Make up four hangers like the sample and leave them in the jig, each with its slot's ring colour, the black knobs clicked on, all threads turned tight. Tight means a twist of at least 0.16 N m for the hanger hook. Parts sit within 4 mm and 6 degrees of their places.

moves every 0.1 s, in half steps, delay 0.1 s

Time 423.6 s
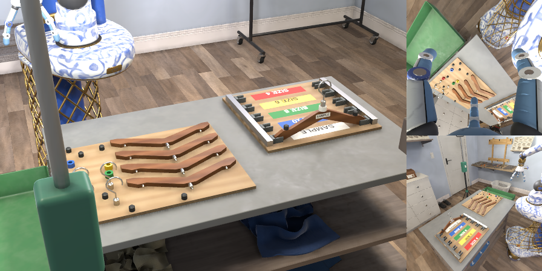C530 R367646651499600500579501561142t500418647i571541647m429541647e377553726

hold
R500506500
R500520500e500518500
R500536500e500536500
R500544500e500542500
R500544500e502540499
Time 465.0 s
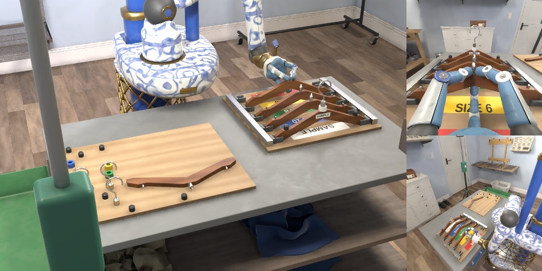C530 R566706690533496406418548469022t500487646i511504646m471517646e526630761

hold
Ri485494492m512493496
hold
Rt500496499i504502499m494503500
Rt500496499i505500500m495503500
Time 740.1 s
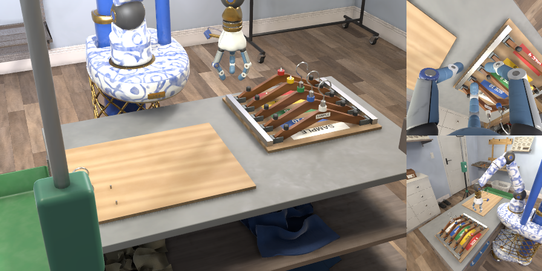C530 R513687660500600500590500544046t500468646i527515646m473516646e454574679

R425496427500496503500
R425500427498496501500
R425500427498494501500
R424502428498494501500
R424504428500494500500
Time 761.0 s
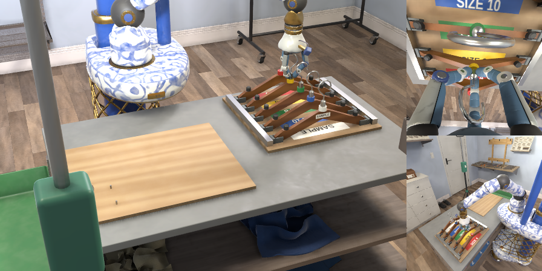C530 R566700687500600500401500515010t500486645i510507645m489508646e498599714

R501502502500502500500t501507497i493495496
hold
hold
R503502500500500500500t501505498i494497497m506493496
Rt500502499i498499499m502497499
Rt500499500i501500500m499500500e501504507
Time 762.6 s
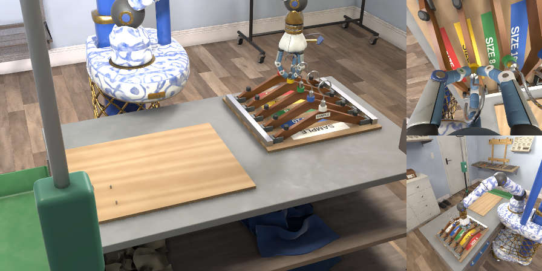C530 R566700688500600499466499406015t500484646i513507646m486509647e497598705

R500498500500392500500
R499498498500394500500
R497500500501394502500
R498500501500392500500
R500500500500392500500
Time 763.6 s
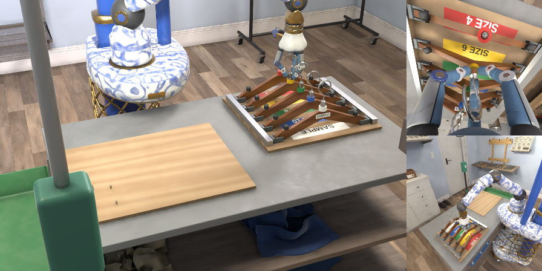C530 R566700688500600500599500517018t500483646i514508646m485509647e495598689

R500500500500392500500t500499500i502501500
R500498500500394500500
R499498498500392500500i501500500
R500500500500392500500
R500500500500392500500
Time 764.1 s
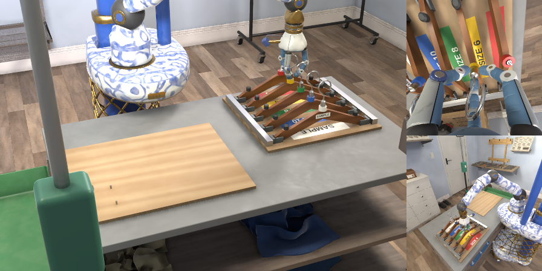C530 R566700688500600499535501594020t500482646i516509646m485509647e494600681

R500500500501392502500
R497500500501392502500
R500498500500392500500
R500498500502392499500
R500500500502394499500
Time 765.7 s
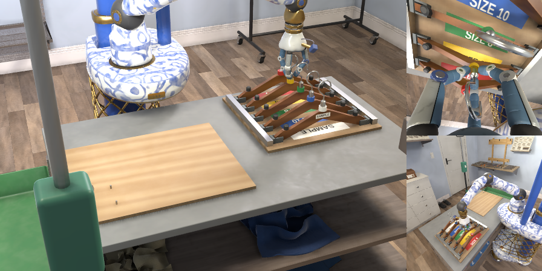C530 R566700688500600499401500486016t500484646i514508647m487508647e493609668

R500500500500504500500t500501500i498499499m502499499
R500500500500516500500t500504498i494497497m506496496
R500500500500554500500t500507496i490494494m510494493
R498500501500590500500t500508496i489494494m511493493
R498498501500604500500e500486516
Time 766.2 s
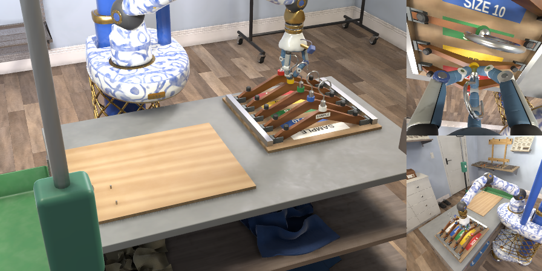C530 R566700688500600499400500505011t500486646i513506646m490507646e493608669

R500498500500608500500m508492495
R500500500500610500500
R500498500500608500500i488496494m507492495
R500498500500608500500
R500498500498608501500
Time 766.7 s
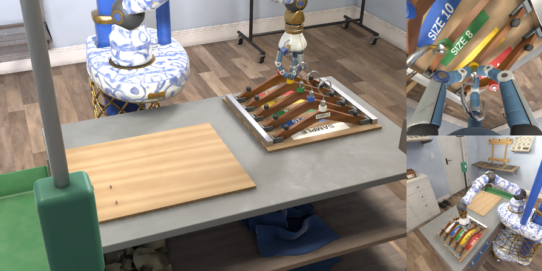C530 R566700688500600500453500588011t500486646i513506646m491507646e493604674

R500500500498608501500
R500500500499608498500
R498498501500608500500
R498498501500608500500
R500500500498608501500
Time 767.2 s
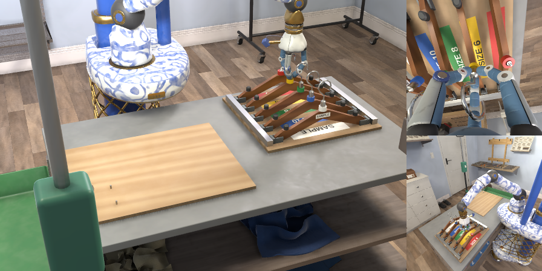C530 R566700688500600500553500585010t500486646i512506646m490507646e494600682

R500500500500608500500
R500500500500608500500i489496494m507491495
R500500500500608500500
R500500500500608500500
R500500500498608501500
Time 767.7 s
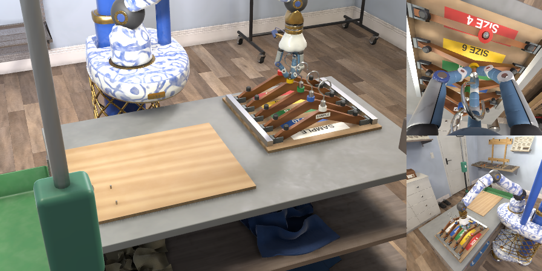C530 R566700688500600500600500497010t500486646i512506646m490506646e495598690

R500500500498608501500
R498500501500608500500
R500500500499608498500
R500500500500608500500
R500500503500608500500
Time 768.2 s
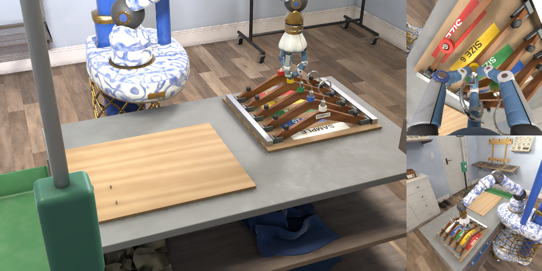C530 R566700687500600499548499412010t500486646i512506645m490506646e496597698

R501500502498608501500t500508496i491496496
R501500502498608501500
R500500500499608498500
R500500500499608498500
R501500502500608500500
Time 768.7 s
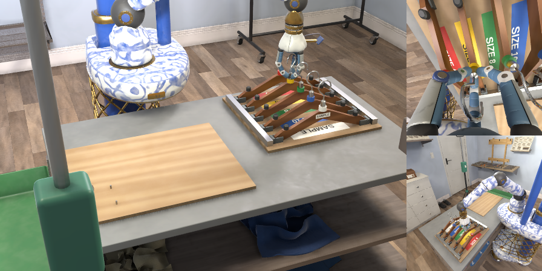C530 R566700688500600500448500415010t500486646i511507646m489506646e497597706

R501502502500608500500
R501502502500606500500
R501502502500594500500
R501500502498578501500
R500500500498546501500
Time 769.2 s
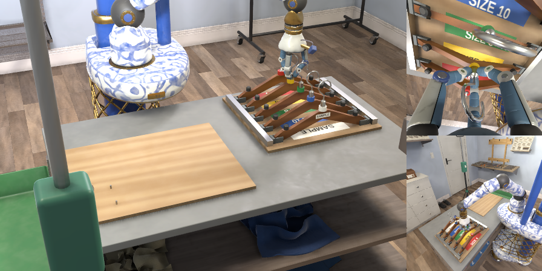C530 R566700688501600500400501497010t500486646i512507646m490506646e498599713

R500502500500514500500
hold
hold
R500500500500500500500t500506497i493496496m505493496
R500500500500502500500t500502499i498498499m502498499
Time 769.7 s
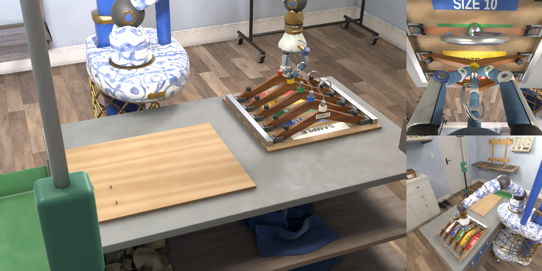C530 R566700688500600499402500518010t500486646i512507646m490506646e499600715

Rt500499500i501500500m499500500
R500500500500490500500t500499500i501501500m499501500
R500502500500452500500t500498500i501501500m498501500
R500500500500412500500t500498500i501501500m498501500
R500498500500394500500
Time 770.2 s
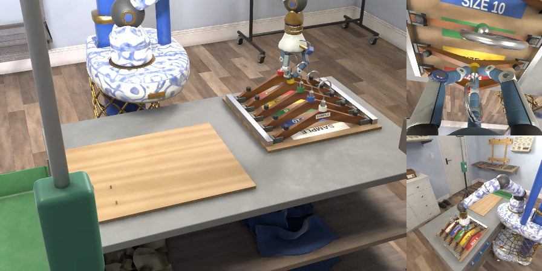C530 R566701688500600499400500493015t500484646i514509646m488508646e498599714

R500498500500392500500t500500499
R499498498500392500500t500501500
R499500498500392500500m499500500
R500500500503392500500
R500498500503392500500t500499500i501500500m498501500
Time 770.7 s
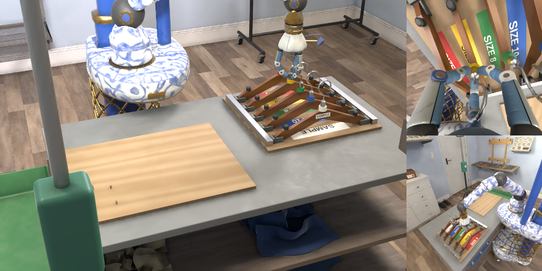C530 R566700688500600499456499410017t500484646i514509646m486508646e497598706

R499498498500394500500
R499498498500394500500t500498500
R500498500500392500500t500499501i501500500
R500500500502392499500m499500500
R500500500502392499500
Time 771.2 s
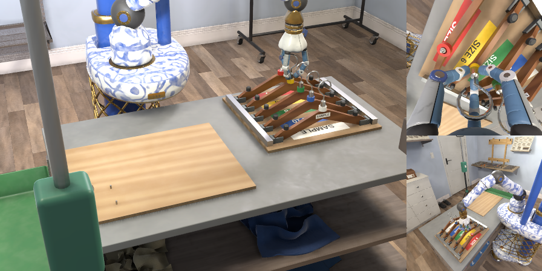C530 R566700688500600499555499417020t500482646i515509646m485509646e496597698

R499498498500392500500
R499498498500392500500
R500500500501392502500t500499500
R500500500501394502500
R500500500500394500500
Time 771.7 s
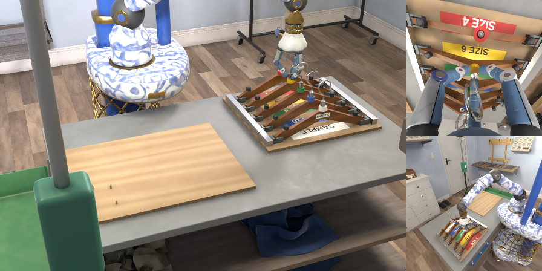C530 R566700688500600500600500506020t500482647i516509646m484509646e495598690

R499500498500392500500
R499498498500392500500
R500498500500392500500
R498500501501392502500
R500500500501392502500
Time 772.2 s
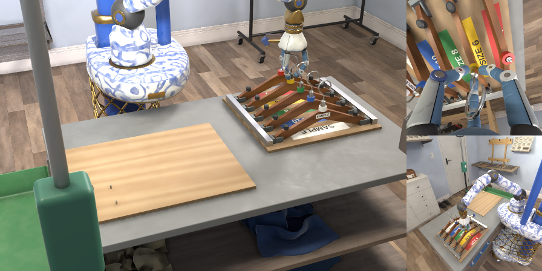C530 R566700688500600499545501589021t500481647i516509646m484509646e494600682

R502498499502392499500
R499500498502392499500
R498500501500392500500
R498500501500392500500
R500498500500392500500
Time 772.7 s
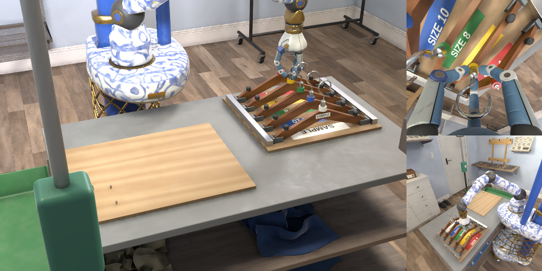C530 R566700688500600499445500584021t500481647i516509646m484509646e493604675

R499498498500394500500
R500500500500394500500
R500500500500402500500
R500500500501418502500
R499500498503452500500
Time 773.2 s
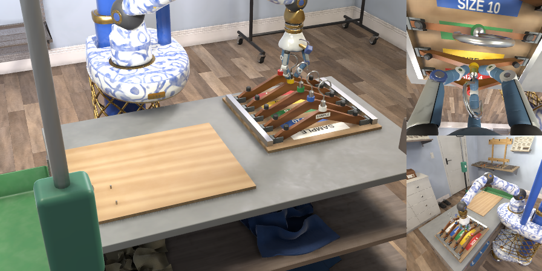C530 R566700688500600499400500501021t500481647i516509646m484509646e493609668

R499500498502484499500
hold
hold
R500500500500500500500t500503500i498499500m502499500
R500498500500498500500t500506500i496498500m504498500
Rm504498500
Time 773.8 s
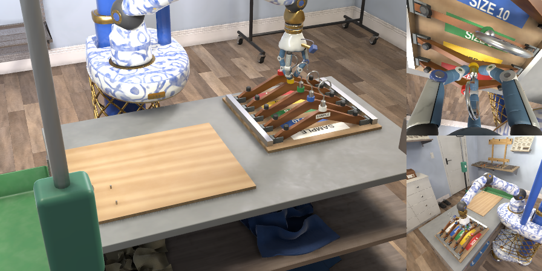C530 R566700688500600500401500487020t500482647i515509646m484509646e493610667

R500500500t500501500i496498500m504498500
R500500500500504500500i496497500m501500500
R500500500500516500500t500505498i497498498m504498498
R500500500500552500500t500508496i493496495m508495495
R500500500498590501500i493496495
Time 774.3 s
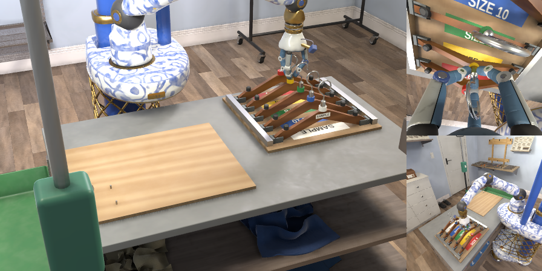C530 R566700688500600500400500491013t500485647i512507647m487508647e493609667

R498500501498606501500t500507497i491497496
R500498500499608498500t500507497i490497495m507493495
R500500500500608500500t500508497i488497495m508492495
R500500500500608500500i488496494
R501500502500608500500t500508496i488497494
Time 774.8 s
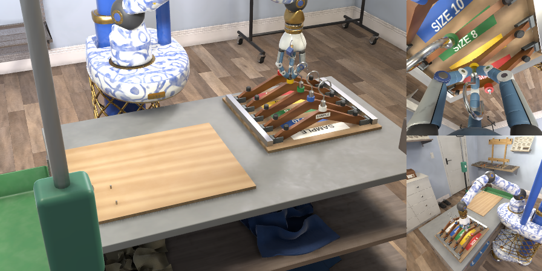C530 R566700688500600500436500577011t500487646i512506646m489508646e493605673

R498498501498608501500t500508496m508491495
R500500500498608501500
R500500500500608500500
R500500500500608500500
R500500500500608500500
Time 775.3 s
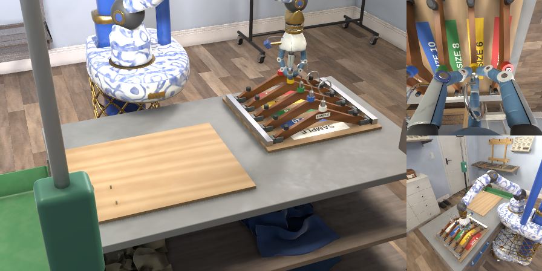C530 R566700688500600500534500594011t500487646i512506646m488508646e494601681

R498500501498608501500
R500500500498608501500
R500500500500608500500i488498495m509492494
R500500500499608498500
R500500500498608501500
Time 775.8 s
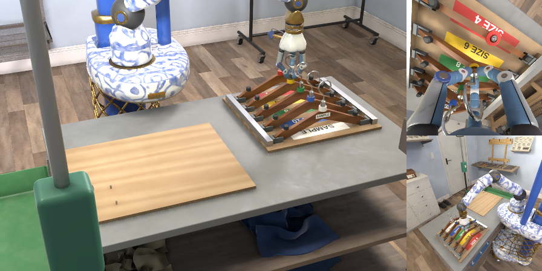C530 R566700688500600500598500518011t500487646i512506646m488508646e495598689

R500500500500608500500
R500500500500608500500
R500500500500608500500
R500502500500608500500
R500500500498608501500
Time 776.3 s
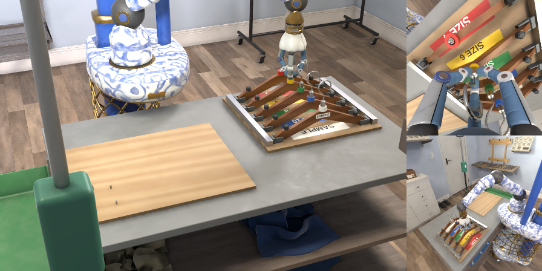C530 R566700688500600500565500424011t500487646i511507646m488508646e496597697

R500500500498608501500
R500502500499608498500
R498502501500608500500
R498502501500608500500
R500502500498608501500
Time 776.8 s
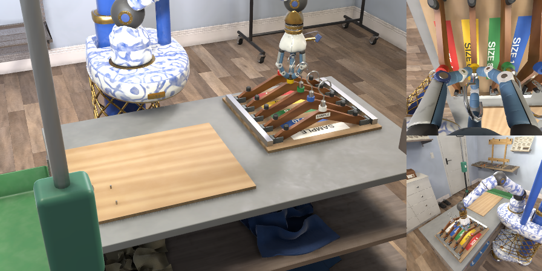C530 R566700688500600500467500406011t500487646i511507646m488508646e497597704

R500502500498608501500
R500502500500608500500
R498502501500606500500
R498502501500594500500
R498502501500576500500
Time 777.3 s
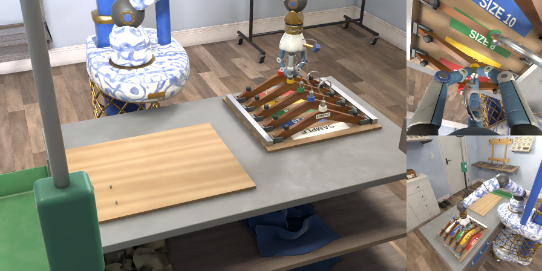C530 R566700687500600500402500481011t500488646i511507646m488508646e498599712

R500502500501544502500
hold
R500502500498502501500
Ri489498495
hold
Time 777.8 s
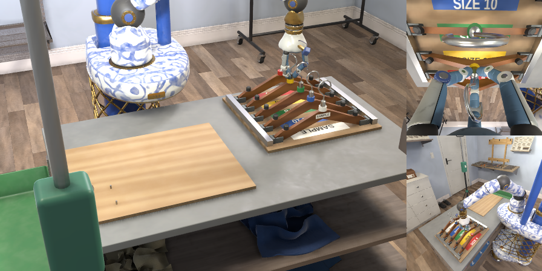C530 R566700688500600500402500518011t500488646i511507646m488508646e499600715

Rt500506497i492498496m508494496
R500502500500500500500t500502499i497499499m503498499
R500502500500502500500t500499500i501500500m499500500
R500502500500500500500m499500500
R500502500500490500500t500498500i501501500m498501500
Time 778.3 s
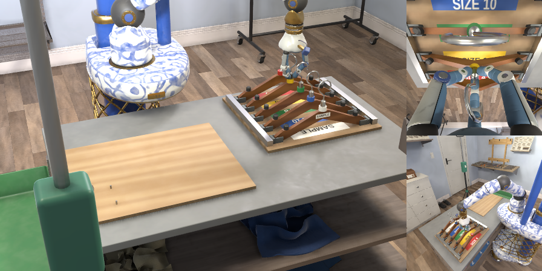C530 R566700688500600499402500519013t500487646i512508646m487509646e499600715

R500500500500452500500t500497500i502501500m498501500
R499498498502412499500i502501500
R499498498502394499500t500498500
R500498500500392500500
R500498500500392500500t500499500
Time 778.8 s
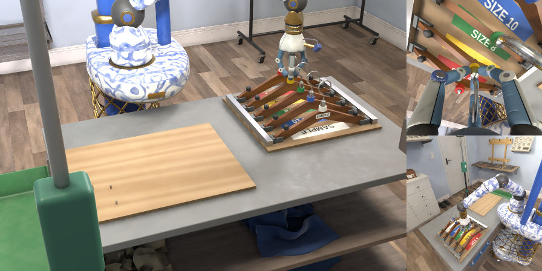C530 R566700688500600499412500453019t500483646i515509646m485510646e498599711

R499498498500392500500t500499500i501500500m500499500
R499498498500392500500t500499500
R500498500502392499500m499500500
R500500500502392499500
R500500500500392500500
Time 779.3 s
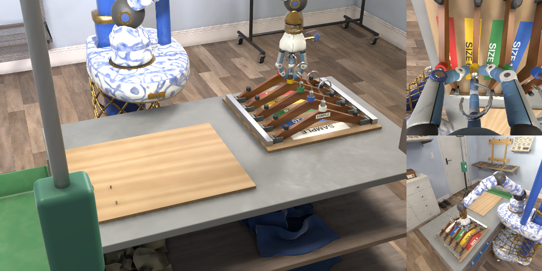C530 R566700688500600499496499400020t500482646i515509646m484509646e497597703

R500498500501392502500
R500498500501394502500
R499498498500394500500
R500498500502396499500
R500500500502412499500
